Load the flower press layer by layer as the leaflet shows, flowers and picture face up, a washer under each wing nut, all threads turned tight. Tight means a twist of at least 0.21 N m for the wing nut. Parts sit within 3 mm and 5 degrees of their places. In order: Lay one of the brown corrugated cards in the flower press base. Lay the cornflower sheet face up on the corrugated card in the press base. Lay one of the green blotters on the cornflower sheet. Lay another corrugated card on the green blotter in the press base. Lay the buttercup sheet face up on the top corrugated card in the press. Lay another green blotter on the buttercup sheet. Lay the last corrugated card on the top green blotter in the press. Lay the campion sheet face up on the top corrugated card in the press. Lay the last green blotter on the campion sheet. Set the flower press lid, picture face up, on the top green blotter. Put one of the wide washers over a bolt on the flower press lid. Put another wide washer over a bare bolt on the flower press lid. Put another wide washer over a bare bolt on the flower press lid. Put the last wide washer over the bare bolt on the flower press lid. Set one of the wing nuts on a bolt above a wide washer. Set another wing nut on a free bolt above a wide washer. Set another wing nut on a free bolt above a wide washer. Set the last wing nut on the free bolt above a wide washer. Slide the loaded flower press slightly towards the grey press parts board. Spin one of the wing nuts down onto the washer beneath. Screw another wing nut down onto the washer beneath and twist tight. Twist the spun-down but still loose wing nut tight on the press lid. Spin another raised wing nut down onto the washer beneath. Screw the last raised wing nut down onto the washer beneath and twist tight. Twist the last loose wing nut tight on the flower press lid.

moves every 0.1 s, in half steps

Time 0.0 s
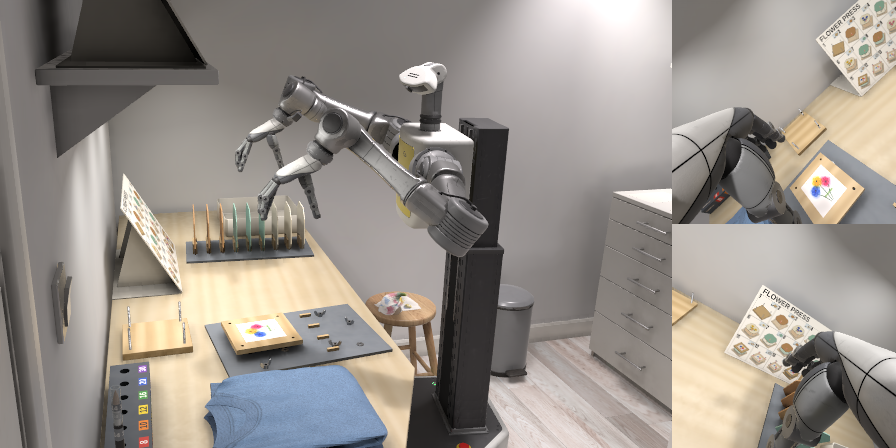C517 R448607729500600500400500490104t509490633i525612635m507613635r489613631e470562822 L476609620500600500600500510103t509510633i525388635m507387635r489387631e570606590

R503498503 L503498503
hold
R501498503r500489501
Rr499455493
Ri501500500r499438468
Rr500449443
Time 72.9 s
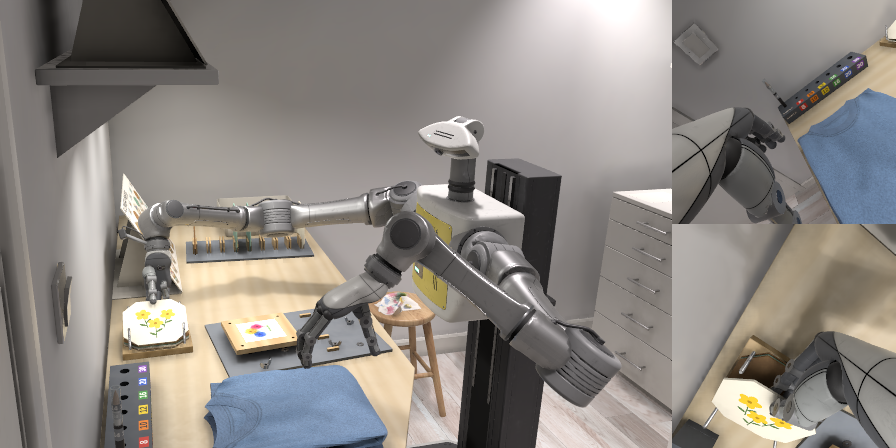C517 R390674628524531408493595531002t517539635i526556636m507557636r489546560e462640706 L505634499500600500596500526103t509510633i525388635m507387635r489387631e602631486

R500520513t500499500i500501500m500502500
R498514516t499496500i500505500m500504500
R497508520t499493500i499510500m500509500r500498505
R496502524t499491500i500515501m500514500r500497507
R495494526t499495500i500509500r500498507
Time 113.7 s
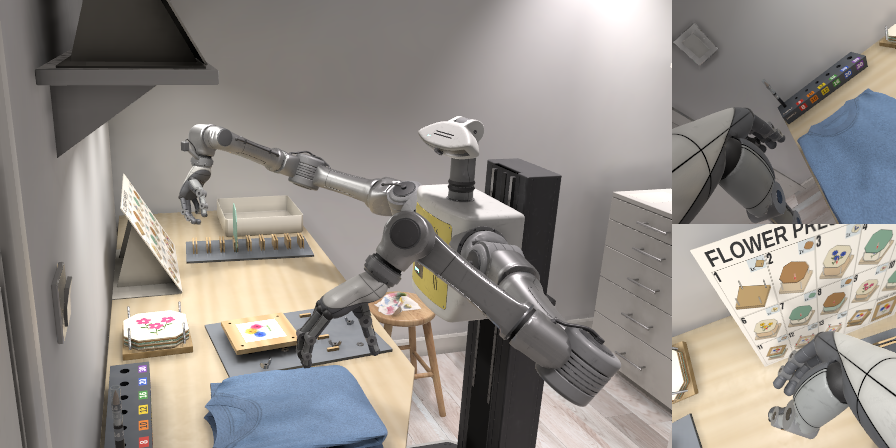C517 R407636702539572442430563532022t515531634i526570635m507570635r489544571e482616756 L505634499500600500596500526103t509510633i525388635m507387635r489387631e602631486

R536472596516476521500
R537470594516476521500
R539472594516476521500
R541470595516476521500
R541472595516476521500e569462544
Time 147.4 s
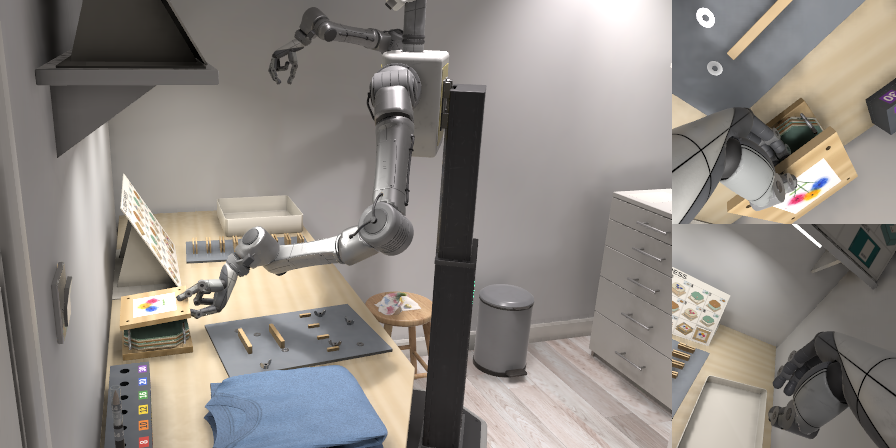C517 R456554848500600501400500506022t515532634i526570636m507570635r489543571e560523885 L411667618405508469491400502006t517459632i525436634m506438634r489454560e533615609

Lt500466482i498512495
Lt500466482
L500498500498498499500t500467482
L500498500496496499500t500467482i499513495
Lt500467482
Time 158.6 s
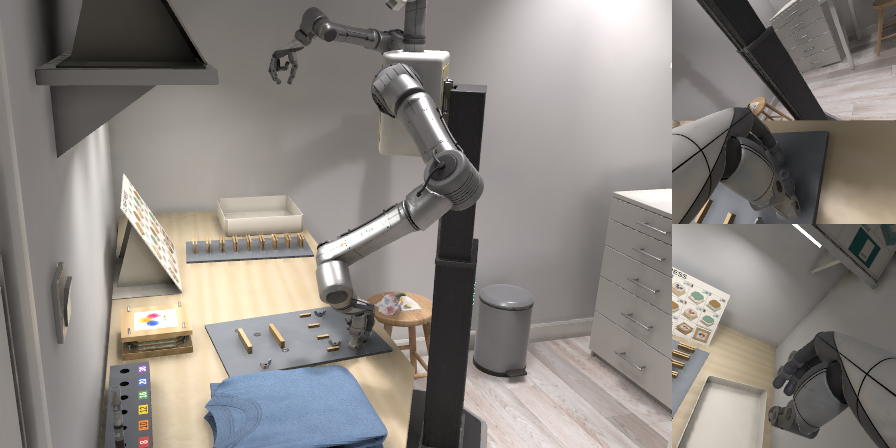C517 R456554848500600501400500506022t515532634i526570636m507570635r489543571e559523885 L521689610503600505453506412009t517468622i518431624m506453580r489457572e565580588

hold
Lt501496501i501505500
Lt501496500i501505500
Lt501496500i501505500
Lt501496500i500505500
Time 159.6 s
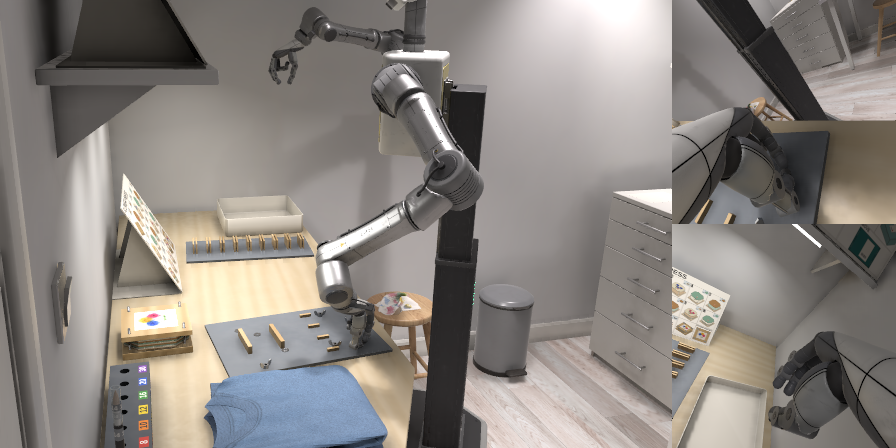C517 R456554848500600501400500506022t515532634i526570636m507570635r489543571e559523885 L521689610503600505453506412002t517464622i519437623m507453578r489457569e565580588

L503486499t500495499m500500497r500500497
L502480501t500495499m500500497r500500497
L502472501m500500497r500500497
L497446501
L489424502502498501500m500500497r500499497
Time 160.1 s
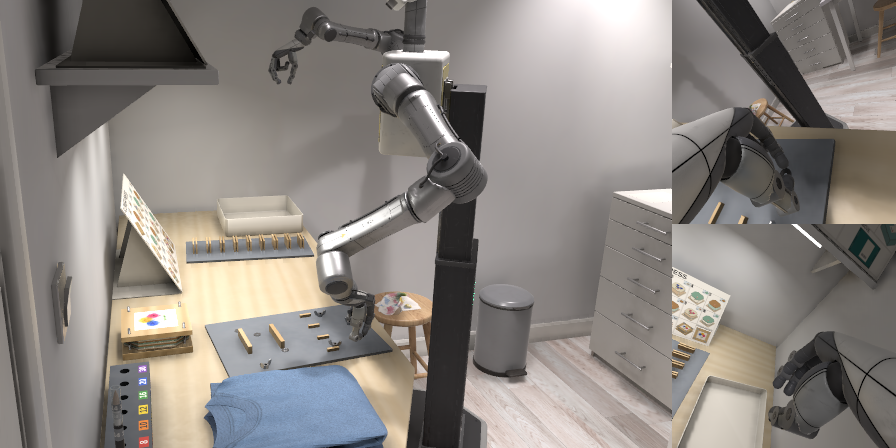C517 R456554848500600501400500506022t515532634i526570636m507570635r489543571e559523885 L520681610503600505453506412002t517464622i519437624m507453573r489457565e567574586

L466436507502492501500
L438460512501488498500
L416480515501484498500m500499499r500498499
L405488517502482501500
L402492518502482501500
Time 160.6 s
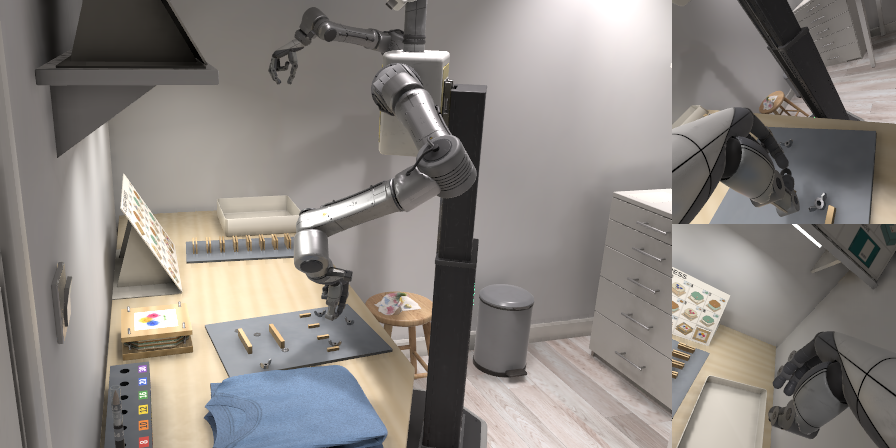C517 R456554848500600501400500506022t515532634i526570636m507570635r489543571e559523885 L502671613502600506464506407002t517464622i519437624m507453570r489454562e558573584

L404492519500482500500
L407492518499482502500
L404490519499480502500
L404490519499480502500
L404492519499482502500
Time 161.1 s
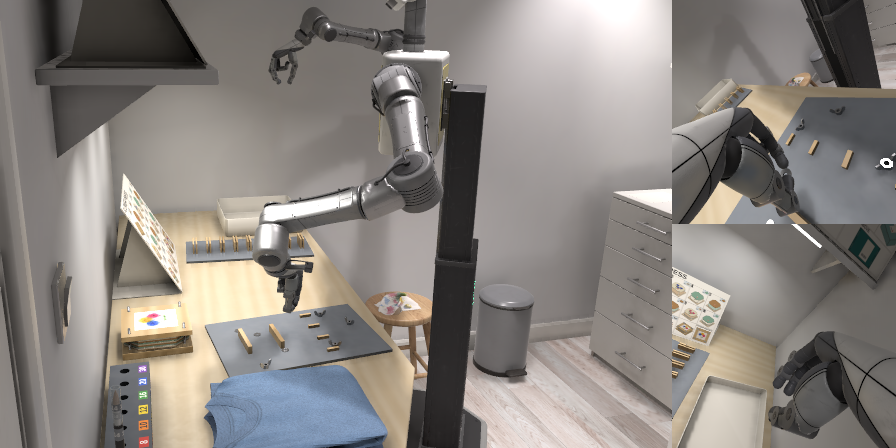C517 R456554848500600501400500506022t515532634i526570636m507570635r489543571e559523885 L478669618502600506480506402002t517464622i519437624m507452570r489454562e543581585

L404492519501482503500
L404490519501482503500
L405490517499482502500
L407492518500482500500
L406490520499480502500
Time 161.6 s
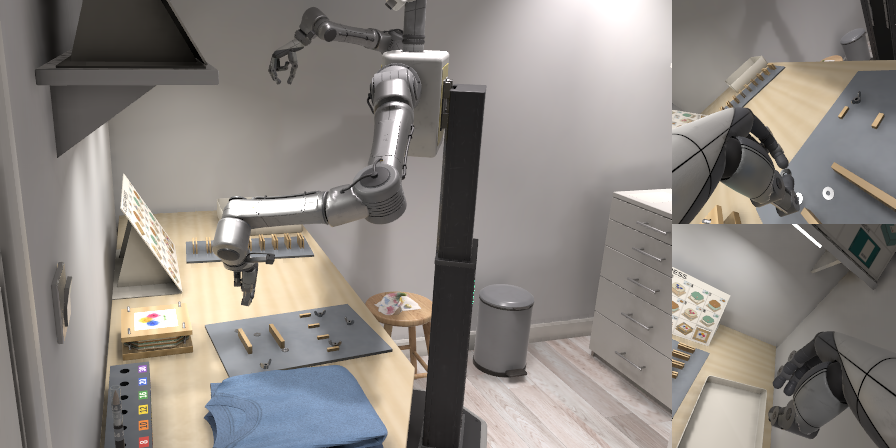C517 R456554848500600501400500506022t515532634i526570636m507570635r489543571e559523885 L448667623501600507498507400002t517464622i519437624m507452570r489454562e525589590

L404490519499480502500
L404490519499482502500e427514527
L404490519499482502500
L404490519499482502500
L408492520499482502500
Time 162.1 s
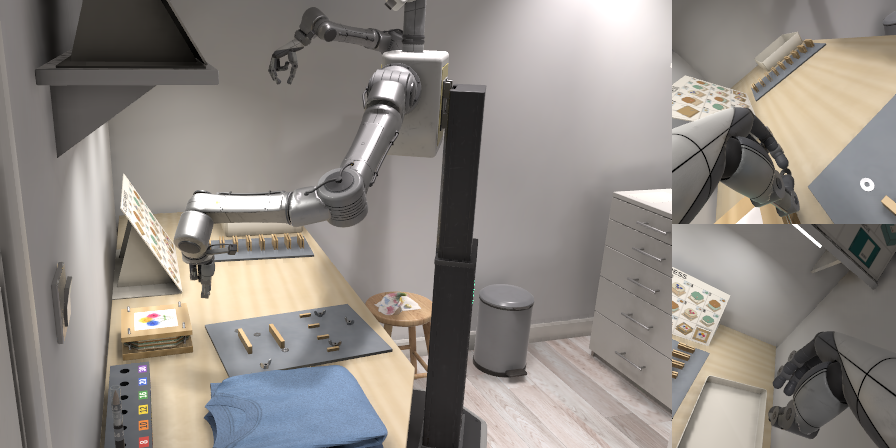C517 R456554848500600501400500506022t515532634i526570636m507570635r489543571e560523885 L421665628500600507516507401002t517464622i519437624m507452570r489454562e505594598

L417502517499482502500
L434512513499482502500
L464510506
L489504502499496504500
hold
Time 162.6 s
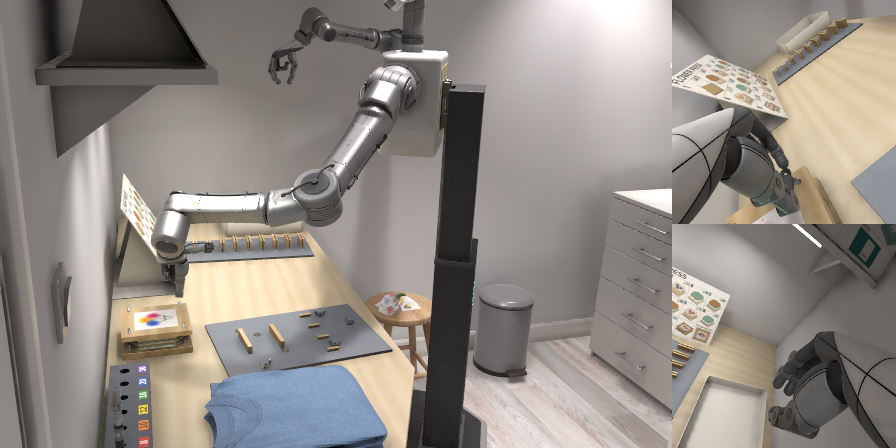C517 R455554848500600501400500506022t515532634i526570636m507570635r489543571e560523885 L406667631499600507527507404002t517464622i519437624m507452570r489454562e494596606

hold
hold
hold
hold
hold
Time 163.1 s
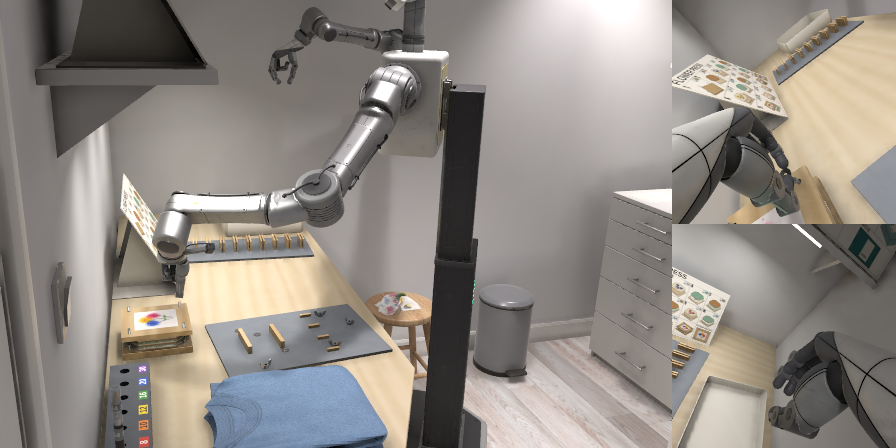C517 R456554848500600501400500506022t515532634i526570636m507570635r489543571e560523885 L406667631498600506527507404002t517464622i519437624m507452570r489454562e495596606

hold
L504496501
hold
hold
hold
L504516501496500499500
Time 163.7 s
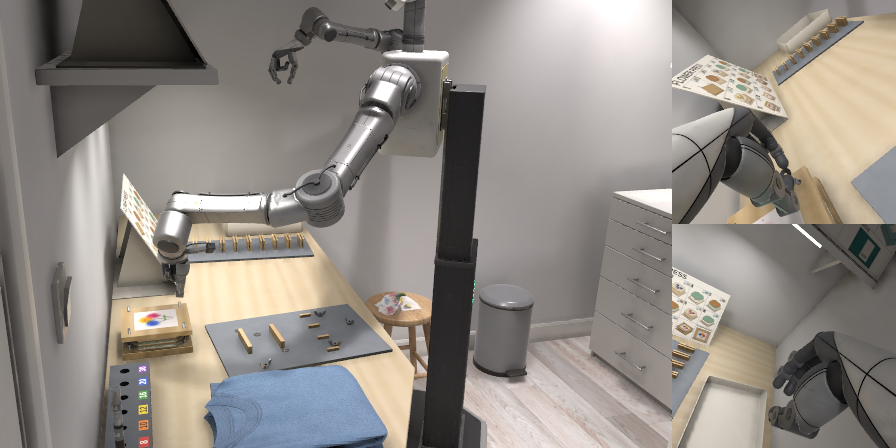C517 R456554848500600501400500506022t515532634i526570636m507570635r489543571e560523885 L406667632498600506527507404002t517464622i519437624m507452570r489454562e495596605

L505530504494498498500
L502524505
L499512504
hold
hold
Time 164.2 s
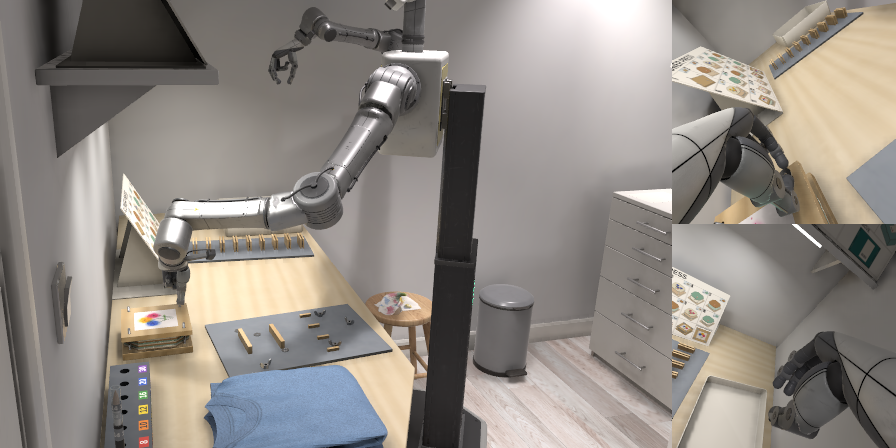C517 R456554848500600501400500506022t515532634i526570636m507570635r489543571e560523885 L406672632499600504528504404002t517464622i519437624m507452570r489454562e494598608

hold
L501500503
L499504504499502502500
L499506502
L502506501t501494498
hold
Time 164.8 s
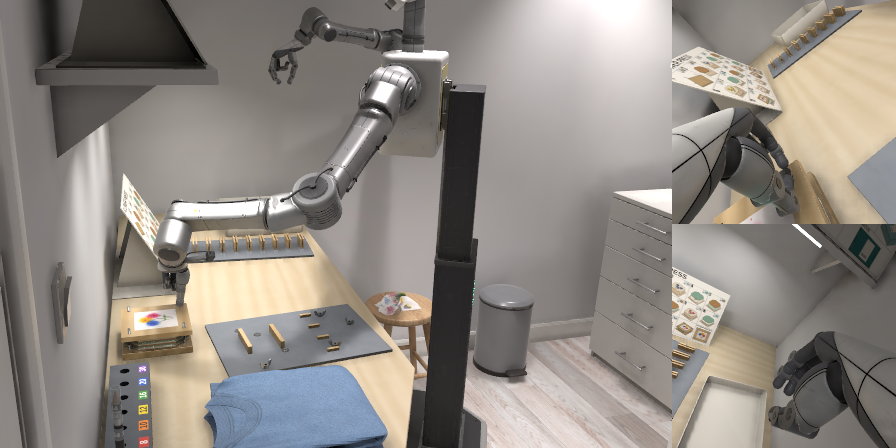C517 R456554848500600501400500506022t515532634i526570636m507570635r489543571e560523885 L406674633498600504527504404002t517464622i519437624m507452570r489454562e493599609

hold
hold
L502486501
L502474501
L502470501
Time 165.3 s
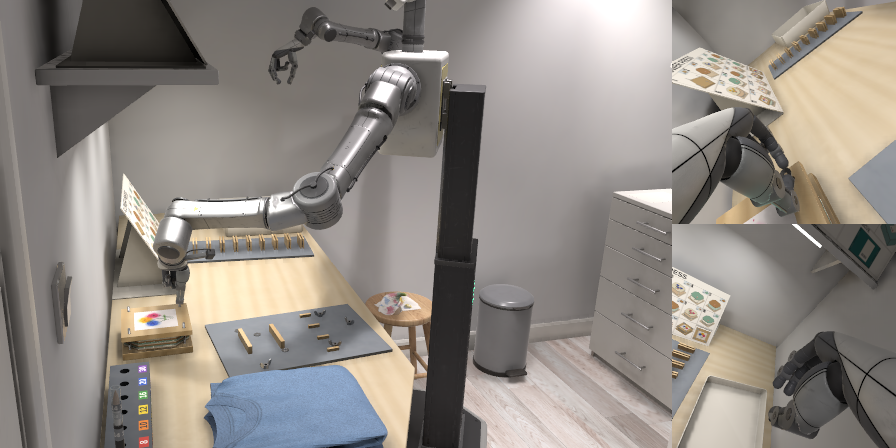C517 R456554848500600501400500506022t515532634i526570636m507570635r489543571e560523885 L406671633498600504527504404002t517463622i519437624m507452570r489454562e494598608

L503474499
L503482499
L502490501
hold
hold
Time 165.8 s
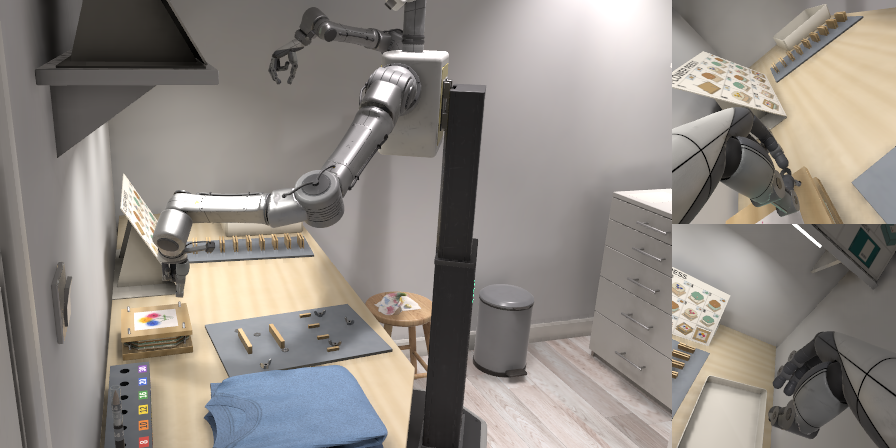C517 R456554848500600501400500506022t515532634i526570636m507570635r489543571e560523885 L406668633498600504527504404002t517463622i519437624m507452570r489454562e494597606

hold
L505512498
L508524494501498503500
L505522498
L502512501499500502500
